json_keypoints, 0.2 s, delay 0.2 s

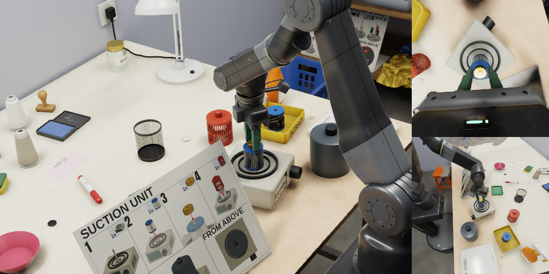R 517 -127 151, 0 0 -100, -85 52 0, 35. Camera -373 1040 1157, 56 -62 -56, -78 -63 -8
{"arm": {"points": [517.3, -127.4, 271.3, 540.8, -141.9, 151.3, 493.7, -113.0, 151.3]}}

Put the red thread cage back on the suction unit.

{"arm": {"points": [516.7, -127.5, 273.0, 544.9, -144.6, 153.0, 488.3, -110.3, 153.1]}}
